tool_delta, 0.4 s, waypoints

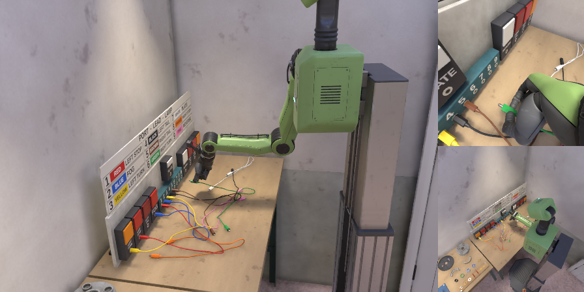R -137 800 1507, -38 87 -31, 10 37 92, 1, tips 19 35 106, 18 56 109, 6 45 63, -10 43 55. Base. Camera 877, -2 39 92, 100 4 0

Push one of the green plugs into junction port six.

R534523540501497517499t503521486i505481486m500500500 B500500500
